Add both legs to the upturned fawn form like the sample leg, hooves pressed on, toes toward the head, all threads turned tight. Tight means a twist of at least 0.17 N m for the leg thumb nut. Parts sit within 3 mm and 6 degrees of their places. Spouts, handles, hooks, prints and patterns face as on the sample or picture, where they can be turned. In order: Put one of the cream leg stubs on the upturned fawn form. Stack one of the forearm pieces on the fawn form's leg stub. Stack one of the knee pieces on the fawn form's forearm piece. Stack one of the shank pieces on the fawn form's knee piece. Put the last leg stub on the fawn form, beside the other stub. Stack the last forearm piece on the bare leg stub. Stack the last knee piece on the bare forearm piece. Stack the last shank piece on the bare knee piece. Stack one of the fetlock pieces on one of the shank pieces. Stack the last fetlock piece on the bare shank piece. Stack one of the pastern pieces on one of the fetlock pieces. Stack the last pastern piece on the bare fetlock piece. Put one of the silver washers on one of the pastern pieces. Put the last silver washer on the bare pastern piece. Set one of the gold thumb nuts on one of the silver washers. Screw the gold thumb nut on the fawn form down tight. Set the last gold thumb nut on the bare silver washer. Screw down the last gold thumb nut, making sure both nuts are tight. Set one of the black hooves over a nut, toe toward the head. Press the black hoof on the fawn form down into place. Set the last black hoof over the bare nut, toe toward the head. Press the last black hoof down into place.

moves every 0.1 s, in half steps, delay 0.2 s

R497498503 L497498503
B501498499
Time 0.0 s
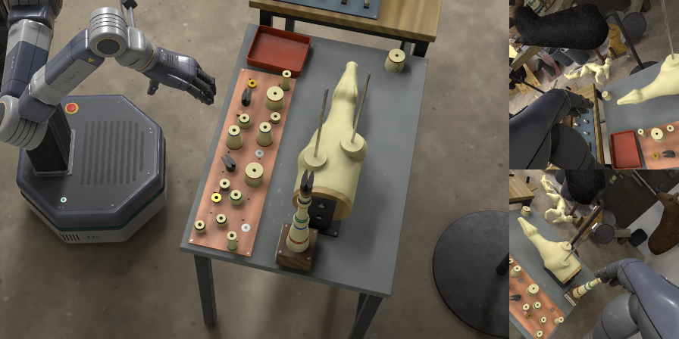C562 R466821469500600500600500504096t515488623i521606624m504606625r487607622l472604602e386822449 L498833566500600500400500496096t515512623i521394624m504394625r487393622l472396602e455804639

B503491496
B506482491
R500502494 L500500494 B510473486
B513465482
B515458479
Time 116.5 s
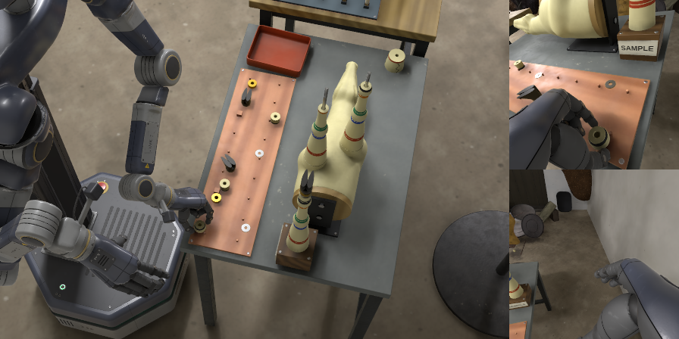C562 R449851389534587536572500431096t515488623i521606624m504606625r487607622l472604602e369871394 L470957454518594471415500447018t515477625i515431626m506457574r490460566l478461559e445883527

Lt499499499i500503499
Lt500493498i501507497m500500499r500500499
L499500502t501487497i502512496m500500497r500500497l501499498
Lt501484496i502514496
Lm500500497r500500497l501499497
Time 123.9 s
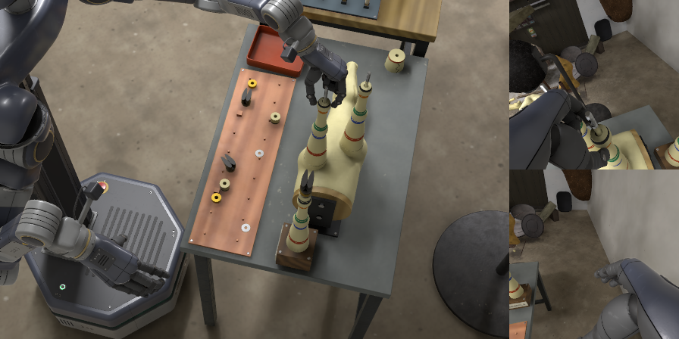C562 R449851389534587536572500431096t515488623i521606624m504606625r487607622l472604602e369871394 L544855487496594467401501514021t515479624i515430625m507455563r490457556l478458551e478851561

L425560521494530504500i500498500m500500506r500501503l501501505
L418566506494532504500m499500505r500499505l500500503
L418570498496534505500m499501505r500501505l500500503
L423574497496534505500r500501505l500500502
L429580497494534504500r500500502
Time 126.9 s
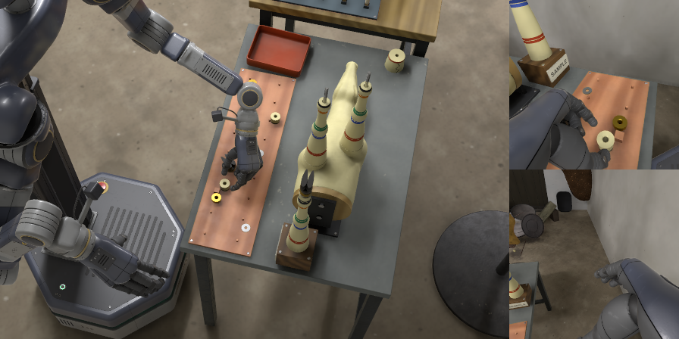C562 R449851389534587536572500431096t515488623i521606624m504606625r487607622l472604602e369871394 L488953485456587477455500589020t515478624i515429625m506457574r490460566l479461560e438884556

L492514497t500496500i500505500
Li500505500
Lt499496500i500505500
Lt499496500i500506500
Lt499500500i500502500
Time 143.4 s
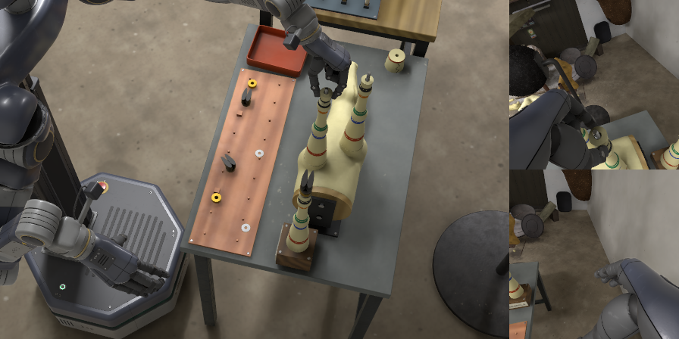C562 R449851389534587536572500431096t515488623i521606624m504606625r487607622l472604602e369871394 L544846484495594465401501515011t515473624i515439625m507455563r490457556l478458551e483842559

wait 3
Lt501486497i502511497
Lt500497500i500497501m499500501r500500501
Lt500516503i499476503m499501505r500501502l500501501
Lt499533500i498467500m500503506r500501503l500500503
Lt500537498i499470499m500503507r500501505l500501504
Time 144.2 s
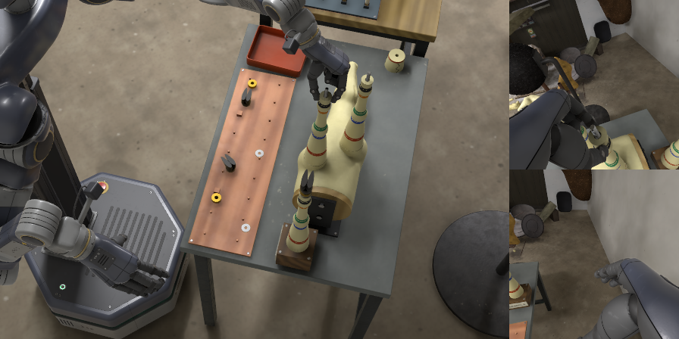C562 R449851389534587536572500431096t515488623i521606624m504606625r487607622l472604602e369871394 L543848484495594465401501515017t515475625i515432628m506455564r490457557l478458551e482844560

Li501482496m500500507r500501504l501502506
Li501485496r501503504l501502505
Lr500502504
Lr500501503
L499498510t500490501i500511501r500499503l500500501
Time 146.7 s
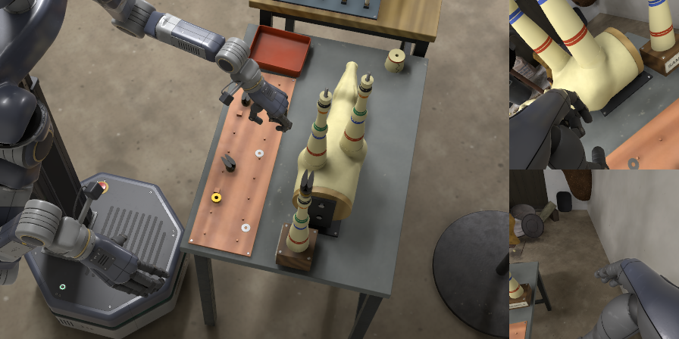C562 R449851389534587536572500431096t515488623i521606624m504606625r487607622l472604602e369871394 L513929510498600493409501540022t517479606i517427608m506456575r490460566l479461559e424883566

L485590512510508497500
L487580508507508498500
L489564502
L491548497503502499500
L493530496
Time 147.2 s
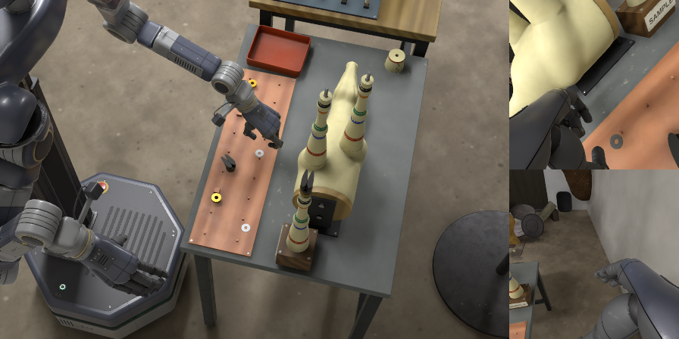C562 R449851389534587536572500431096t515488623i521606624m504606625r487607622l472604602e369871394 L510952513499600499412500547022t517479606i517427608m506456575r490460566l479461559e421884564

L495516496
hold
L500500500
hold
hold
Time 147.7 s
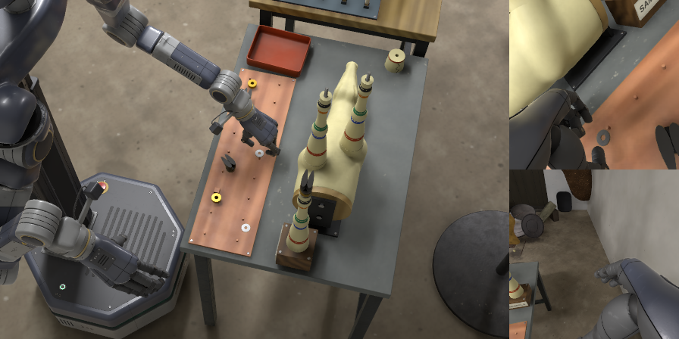C562 R449851389534587536572500431096t515488623i521606624m504606625r487607622l472604602e369871394 L509957512500600500412500547022t517479606i517427608m506456575r490460566l479461559e421885562

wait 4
L499510502t500499500i500501500
L499520502t500497500i500503499m500500498r500500499l500500499
L497522501t500499500i500502500m500500499l499500500
L498520499i500500501r501500500l500500501
L499514502i500499500m500500501r500500501l500500501
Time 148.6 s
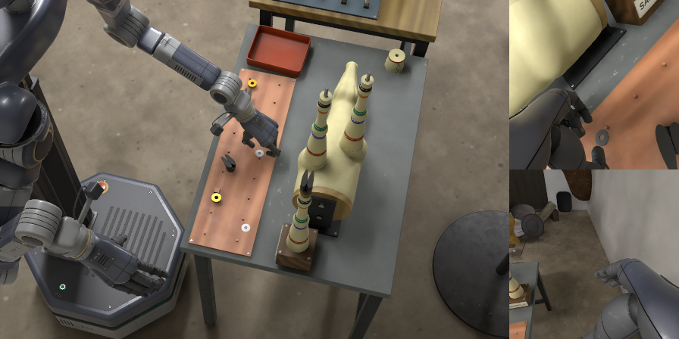C562 R449851389534587536572500431096t515488623i521606624m504606625r487607622l472604602e369871394 L509959512500600500412499547021t517478606i517428607m506456574r490460566l479461559e422885562

L499508502i500499500
hold
hold
Lt500496500i500504500
Lt501495500
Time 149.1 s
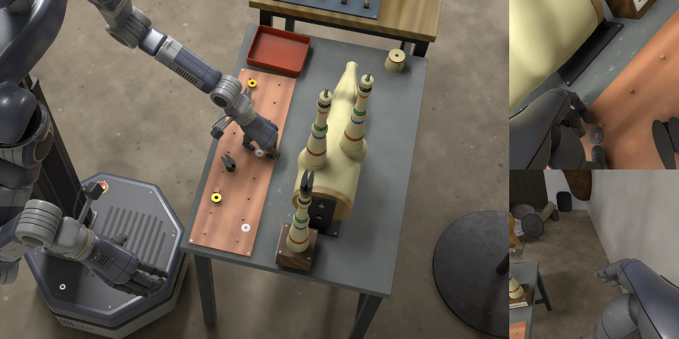C562 R449851389534587536572500431096t515488623i521606624m504606625r487607622l472604602e369871394 L509963512500600500412500547020t517478606i517429607m506456574r490460566l478461560e423885561

Li501505500
Li501504500
Li500504500
Lt500498500i500504500
Lt500497500i500504500
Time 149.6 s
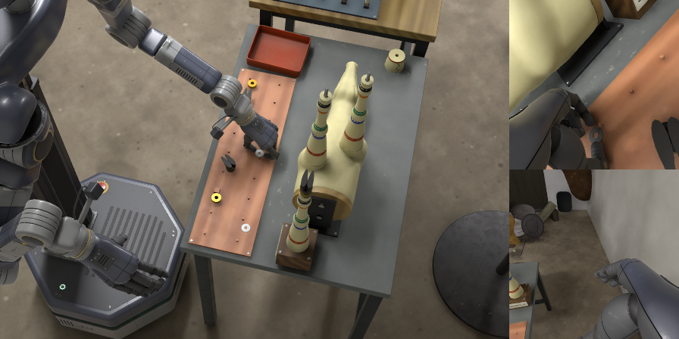C562 R449851389534587536572500431096t515488623i521606624m504606625r487607622l472604602e369871394 L509963512500600500412500547012t517473606i518435607m506456574r490460566l478461560e423885561

Lt500497500i500504500
Lt500496500i500504500
Lt500499499i500501499r500500499l501500499
Lt500497498i500503498m500500497r500500497l501500497
Li501503498
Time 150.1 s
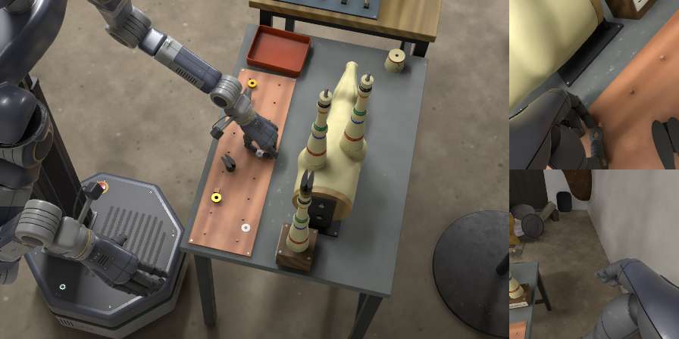C562 R449851389534587536572500431096t515488623i521606624m504606625r487607622l472604602e369871394 L509962512500600500412500547009t517471607i518438608m506456574r490460566l478461560e423885561

Lt500496499i501505499m500500497r500500497
Lm500500497r500500497l501500497
Lm500500497
Lt500496498m500500497r500500497
Lm500500497r500499497l500499498
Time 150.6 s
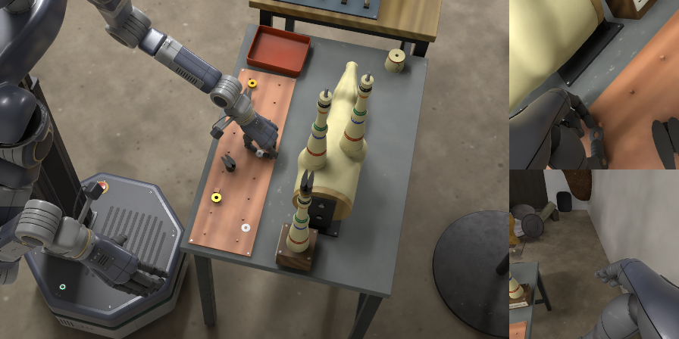C562 R449851389534587536572500431096t515488623i521606624m504606625r487607622l472604602e369871394 L509962512500600500412500547008t518470607i518437608m506456570r490460562l479461556e423885561

L497500501
L497492501m500500497
L497484501m500499498r500499499l500499499
L500470500
L502454501
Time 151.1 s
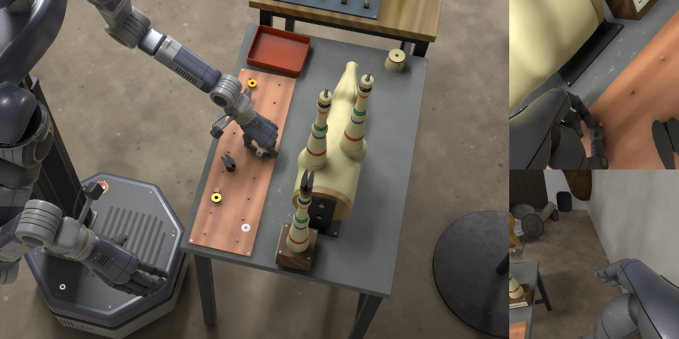C562 R449851389534587536572500431096t515488623i521606624m504606625r487607622l472604602e369871394 L509961512500600500412500547008t518470607i518437609m506456565r490459559l479460553e422885561

L506428500498498499500i501505497r500499499e496496511
L514404496498496499500e504496514
L523396493500494500500e522496510
L531398489502494501500
L537398489500492500500
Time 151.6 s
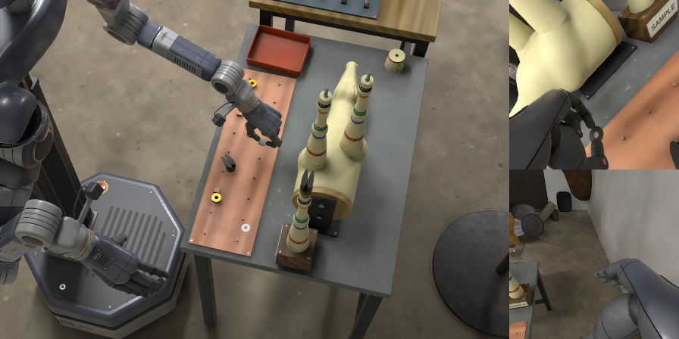C562 R449851389534587536572500431096t515488623i521606624m504606625r487607622l472604602e369871394 L513940511500600500411500545009t518470607i518437608m506455565r490458558l479459553e423884564

L539398490500492500500
L539400490500492500500e579470522
L539400490500492500500e583464522
L537398489498492499500e582460513
L538398488498492499500e582456507
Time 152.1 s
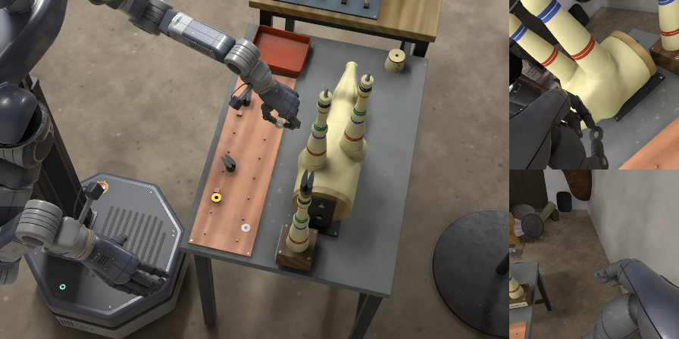C562 R449851389534587536572500431096t515488623i521606624m504606625r487607622l472604602e369871394 L524912508500600501407500538009t518470607i518437608m506455565r490458558l479459553e442878568

L538398488500492500500e582450500
L538400488500492500500e580446495
L539400490500492500500e575442491
L539400490500492500500e572438486
L539398490500492500500e567436483
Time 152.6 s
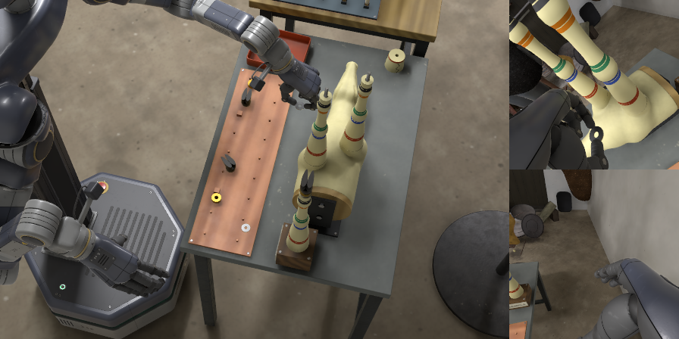C562 R449851389534587536572500431096t515488623i521606624m504606625r487607622l472604602e369871394 L535884504500600500405500531009t518470607i518437608m506455565r490458558l479459553e464864568

L537398489500492500500e562434479
L537398489500492500500e559428476
L539400490500492500500e553426474
L541400491501492498500e547424467
L544404488501492498500e540426463
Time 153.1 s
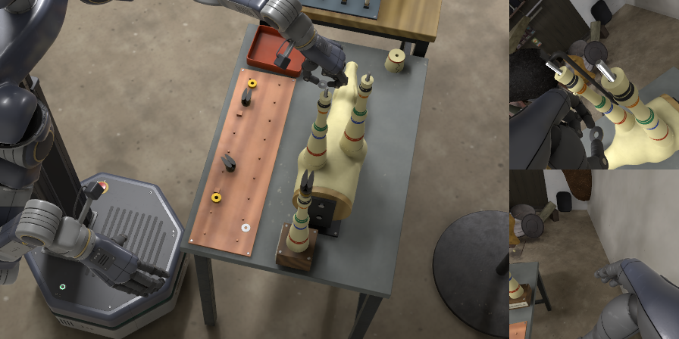C562 R449851389534587536572500431096t515488623i521606624m504606625r487607622l472604602e369871394 L546857501499600500403499523009t518470607i518437608m506455565r490458558l479459553e481845562

L554422484500492500500e534430457
L561446483500492500500e528434455
L561470483501492498500
L553488486499494497500
L536498493
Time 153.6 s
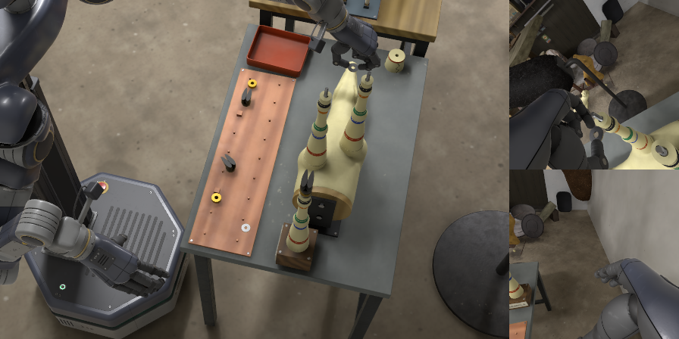C562 R449851389534587536572500431096t515488623i521606624m504606625r487607622l472604602e369871394 L561838496499600500401499516009t518470607i518437608m506455565r490458558l479459553e490826550

L520502498501498498500
L508502501
hold
L497500501
hold
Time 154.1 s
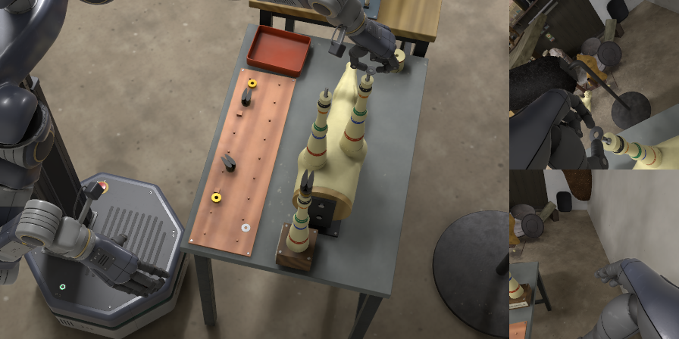C562 R449851389534587536572500431096t515488623i521606624m504606625r487607622l472604602e369871394 L567838495500600500401500514009t518470607i518437608m506455565r490458558l479459553e491823546

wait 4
L497500503
hold
hold
Lt499497498
L497500503
L497502503
L497506503498500499500
L497508503
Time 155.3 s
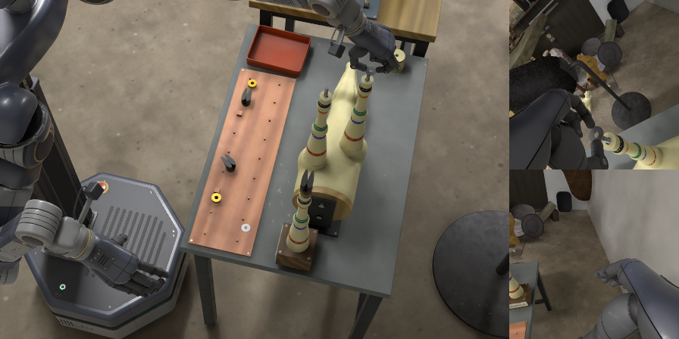C562 R449851389534587536572500431096t515488623i521606624m504606625r487607622l472604602e369871394 L567839495500600500401500514009t518470607i518437608m506455565r490458558l479459553e490824547

L497508503
L497506503
L497506503
hold
hold
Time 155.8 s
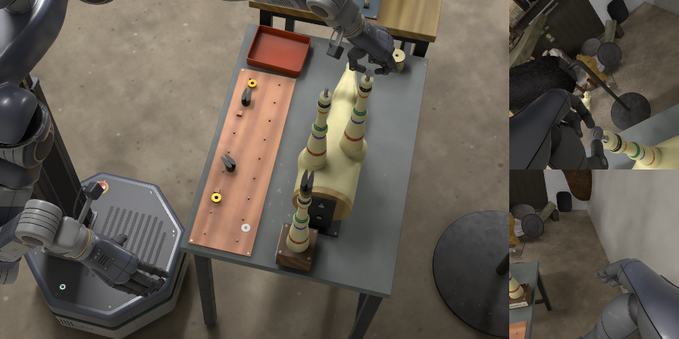C562 R449851389534587536572500431096t515488623i521606624m504606625r487607622l472604602e369871394 L567841495500600499401500514009t518470607i518437608m506455565r490458558l479459553e490826547

hold
L497508501
L497516501
L499520502
L499520502
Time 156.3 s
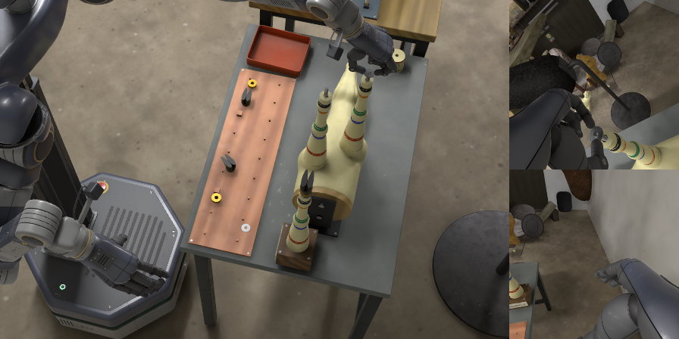C562 R449851389534587536572500431096t515488623i521606624m504606625r487607622l472604602e369871394 L567843495500600499401500514009t518470607i518437608m506455565r490458558l479459553e490828548

L497516503
L497512503
hold
hold
hold
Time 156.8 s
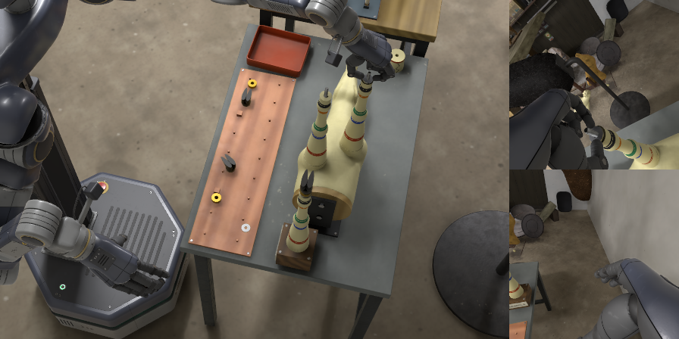C562 R449851389534587536572500431096t515488623i521606624m504606625r487607622l472604602e369871394 L567847495500600500401500514009t518470607i518437608m506455565r490458558l479459553e489830548

Lt499499499i500503498
L499498504t501500500i500501500
Lt500502500i500498500
L497498501t500503500i500496500
Lt499507501i499492500m500500502r500501502l500501501
L498492499t499508501i499492500m500501505l500501504
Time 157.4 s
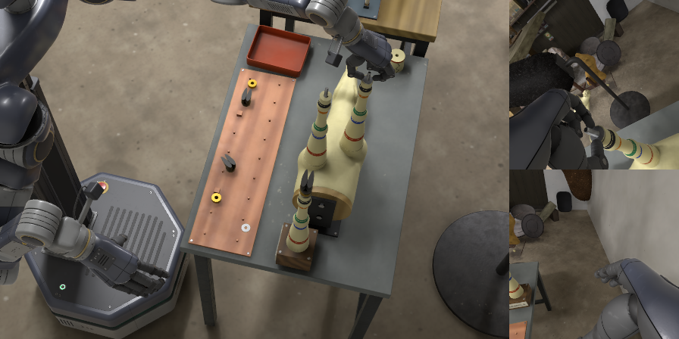C562 R449851389534587536572500431096t515488623i521606624m504606625r487607622l472604602e369871394 L567847495500600500401500514010t518471607i518437608m506455565r490458558l479459553e489830548

L497474501t499505500i499494500m500500506r500503504l500501503
L493456502t499502499m500500506r500501505l500500503
L471446499m500500504l500500502
L443448493500502500500m500501503r500499503e502482513
L418474491500504500500r500500502l500500502
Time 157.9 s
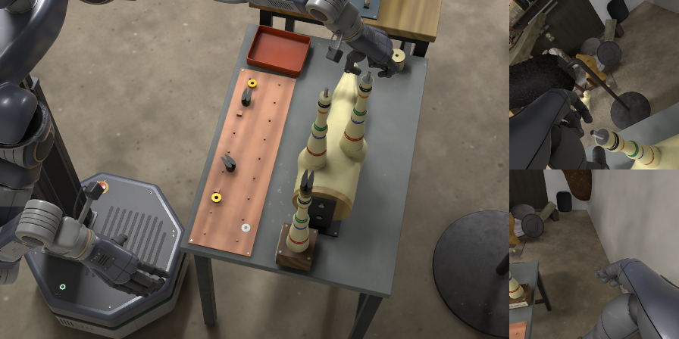C562 R449851389534587536572500431096t515488623i521606624m504606625r487607622l472604602e369871394 L567842495500600499401500514022t517479607i517428608m506456571r490461562l478460556e490827548

L401502492m500500501
L396518490499504502500r500500501
L394520489l501501501
L394522489501504503500e487534513
L396522488501504503500e489530509
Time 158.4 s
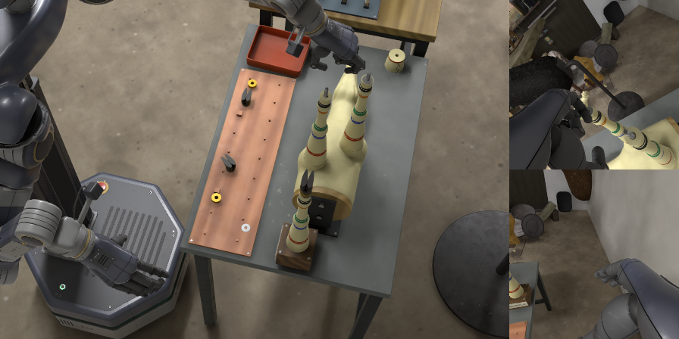C562 R449851389534587536572500431096t515488623i521606624m504606625r487607622l472604602e369871394 L542838492501600499401501517022t516479606i517428608m506456574r490460565l478460559e487834554

L397528486499504502500e490522511
L400536483499504502500e494502525
L407548481499504502500e496484530
L415560477501504503500e499478529
L428574476501504503500e497492516
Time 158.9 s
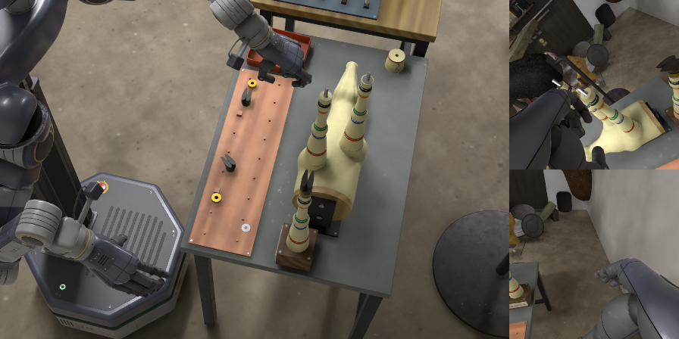C562 R449851389534587536572500431096t515488623i521606624m504606625r487607622l472604602e369871393 L514846487501600499402501521022t516479606i517428608m506456574r491460566l479461559e485837560

L441582474499504502500e492522499
L457590471499504502500e488544492
L472596470500504500500e485548489
L485598470500504500500e482546490
L494598473500504500500e478548490
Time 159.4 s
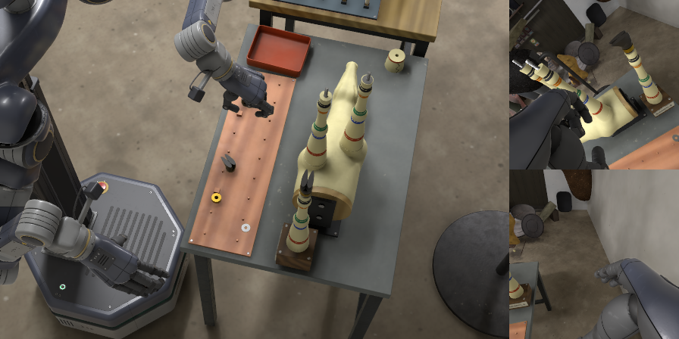C562 R449851389534587536572500431096t515488623i521606624m504606625r487607622l472604602e369871394 L499868480500600500403500524022t516479606i517428608m506456574r491460566l479461559e482843560

L501600473e474554489
L503600472498504499500e475550487
L505598472e479540487
L507598473e482532483
L505600472500502500500e482530479
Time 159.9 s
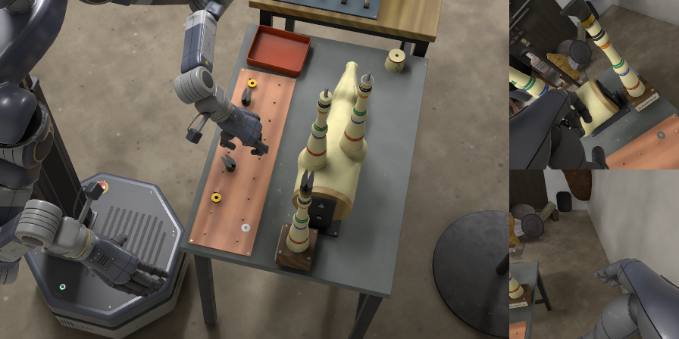C562 R449851389534587536572500431096t515488623i521606624m504606625r487607622l472604602e369871394 L498896471499600500404500527022t516479606i517428608m506456574r491460566l479461559e476856557

L505600472500504500500e483530475
L505598474e484528471
L505598474499502497500e484526467
L505598474e483526463
L502598475498502499500e482526458
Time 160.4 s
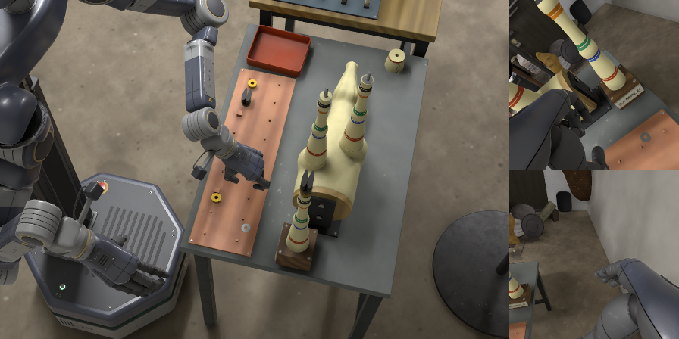C562 R449851389534587536572500431096t515488623i521606624m504606625r487607622l472604602e369871394 L500924463499600500404499530022t516479606i517428608m506456574r491460566l479461559e472864549

L501592479e482522458
L499582483e483518456
L498568487
L498552489
L498534493
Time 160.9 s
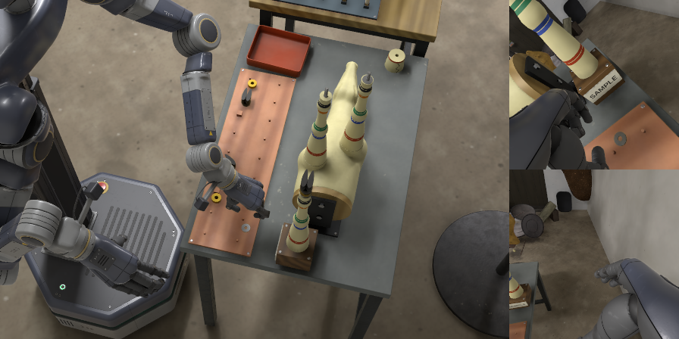C562 R449851389534587536572500431096t515488623i521606624m504606625r487607622l472604602e369871394 L500948457499600500405499531022t516479606i517428608m506456574r491460566l479461559e468868539

L499518497
L500506500
hold
hold
hold
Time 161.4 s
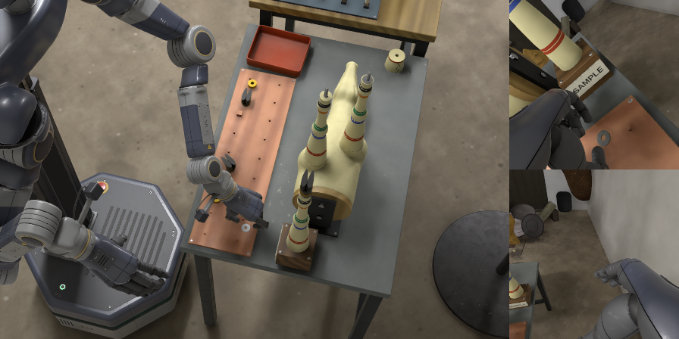C562 R449851389534587536572500431096t515488623i521606624m504606625r487607622l472604602e369871394 L500957455500600500405500531022t516479606i517428608m506456574r491460566l479461559e465871534

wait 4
L499510502t500499500i500501500
L499520502
L499522502
L497518501
L497512501
L499508502
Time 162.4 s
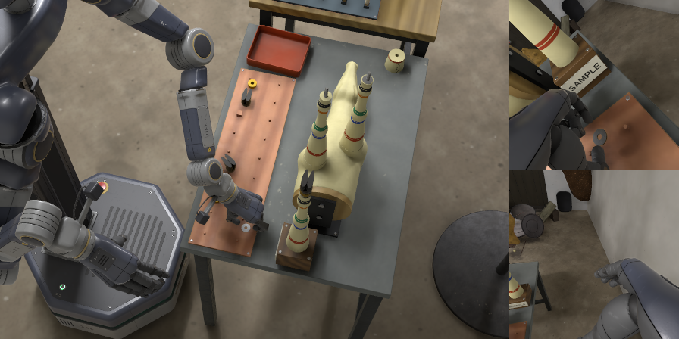C562 R449851389534587536572500431096t515488623i521606624m504606625r487607622l472604602e369871394 L500961455500600500405500531021t516478606i517428608m506456574r491460566l479461559e464872532

hold
hold
hold
Lt501496500i501505500
hold
Lt501496500
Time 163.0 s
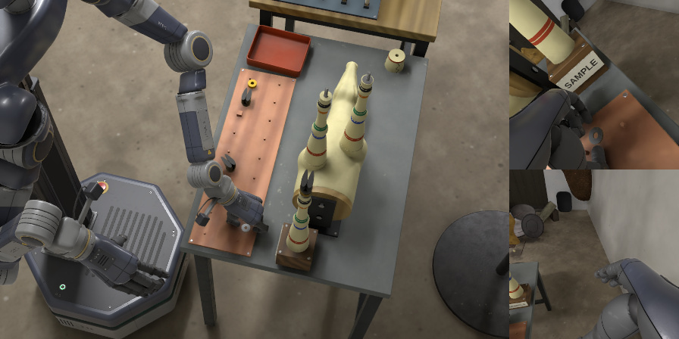C562 R449851389534587536572500431096t515488623i521606624m504606625r487607622l472604602e369871394 L500962455500600500405500531019t517477607i517430608m506456574r491460566l479461559e464872531

Lt500497500i500505500
Li500505500
Lt500498500i500505500
Lt500497500i500505500
Lt500497500i500505500
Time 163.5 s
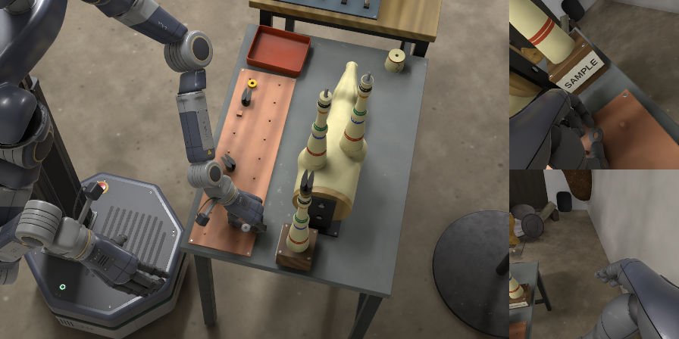C562 R449851389534587536572500431096t515488623i521606624m504606625r487607622l472604602e369871394 L500963455500600500405500531010t517472607i518438608m506456574r491460566l479461559e464872531

Lt500500499i500501499
Lt501497498i501503498m500500497r499499498l500500498
Lr500500497
Lt501496498i501505498m500500497l501500497
Lm500500497r500500497
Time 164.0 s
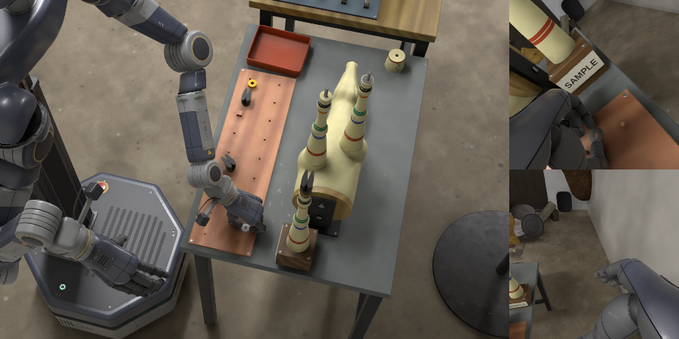C562 R449851389534587536572500431096t515488623i521606624m504606625r487607622l472604602e369871394 L500962455500600500405500531009t518471607i518438608m506456572r490460564l479461558e464872531

Lm500500497r500500497l501500498
Lt499497498m500500497l500500498
L499496502m500500497r500500497l500500498
L499488502
L499476502m500500497r500499498l500499498e512492508
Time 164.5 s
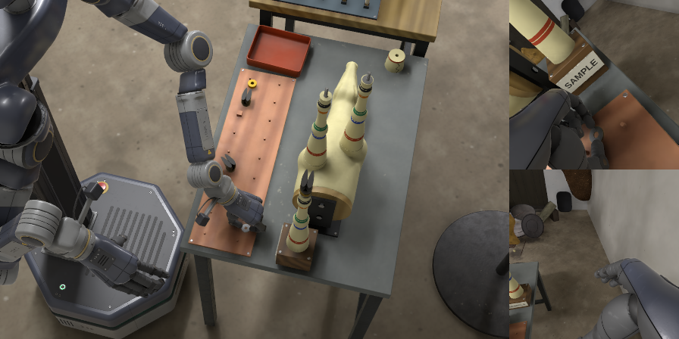C562 R449851389534587536572500431096t515488623i521606624m504606625r487607622l472604602e369871394 L500962455500600500405500531009t518471607i518438608m506456567r491460560l479461555e464872531

L499466502
L501444504
L504416506m500499499r499499499l500499499
L513400511e528474535
L520398515500498500500e531468532
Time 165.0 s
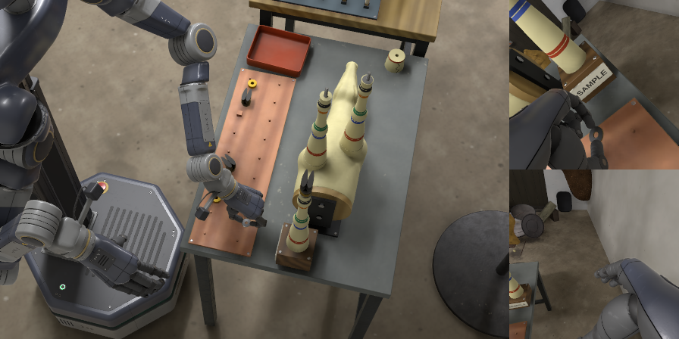C562 R449851389534587536572500431096t515488623i521606624m504606625r487607622l472604602e369871394 L501949456500600500405500531009t517470607i518437608m506456564r490459558l479460553e467869538

L525398519500496500500e530468529
L525398519502496501500e527468526
L527398520502496501500e526466524
L526398522500496500500e526462522
L526398522500496500500e527460520
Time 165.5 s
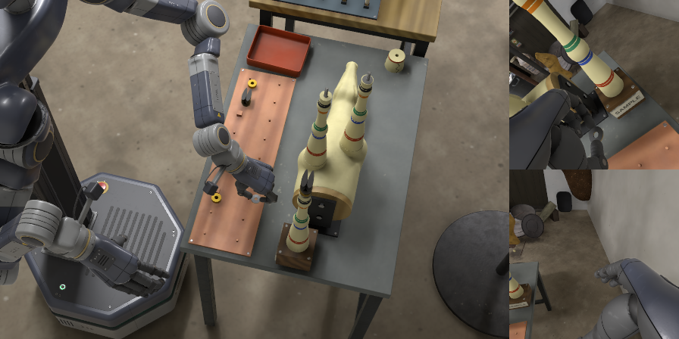C562 R449851389534587536572500431096t515488623i521606624m504606625r487607622l472604602e369871394 L508921460500600500404500528009t517470607i518437608m506455564r490459558l478459552e475860546

L527398520500496500500e525460515
L527398520500496500500e524458510
L529398520500496500500e524456510
L529400520499496502500e523456508
L526400522499496502500e521452505
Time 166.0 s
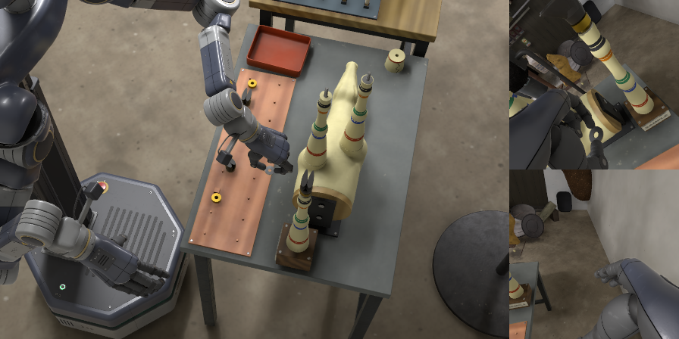C562 R449851389534587536572500431096t515488623i521606624m504606625r487607622l472604602e369871394 L516893465501600500403501524009t517470607i518437608m506455564r490459558l478459552e482849551

L526398522500496500500e522448503
L526398522500496500500e521448501
L527398520500496500500e518448496
L527398520500496500500e516446495
L528400522500496500500e515444494
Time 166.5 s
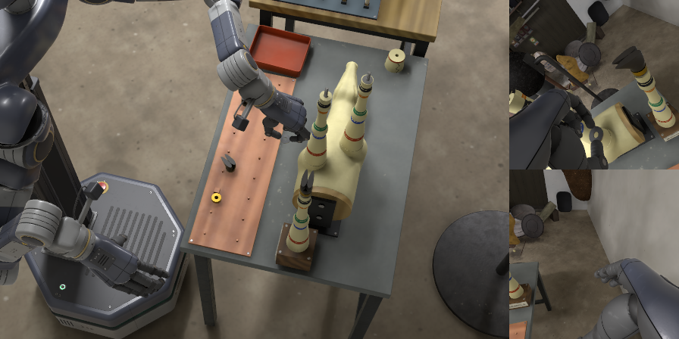C562 R449851389534587536572500431096t515488623i521606624m504606625r487607622l472604602e369871394 L524865471500600499402500520009t517470607i518437608m506455564r490459558l478459552e487835552

L530400525500496500500e513442494
L537412527500496500500e509448499
L549434536500496500500
L552458539500496500500
L549480536500496500500
